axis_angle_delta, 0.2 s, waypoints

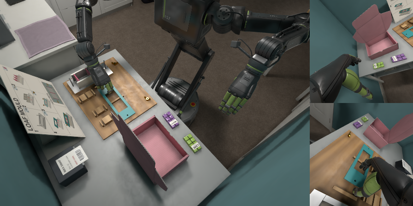R 517 -125 70, -3 -14 -99, 20 97 -15, 66, tips 15 6 125, 24 87 126, 6 88 125, -10 40 66, -22 39 60. L 345 441 289, 0 0 -100, -100 0 0, 96, tips 15 12 123, 21 -106 124, 4 -106 125, -13 -107 122, -28 -104 102. Base. Camera 874 468 942, -43 -31 -85, -63 78 3

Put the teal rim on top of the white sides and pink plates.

right position: 0.0 0.0 -1.2; rotation: -0.54 -0.43 -0.72 0.7; thumb: 0.0 0.0 0.0; index: 0.0 -0.1 0.0; middle: 0.0 0.0 0.0; ring: 0.0 0.0 0.0; little: 0.0 0.0 0.0
left position: 0.0 0.0 0.0
base: 0.0 0.0 0.0
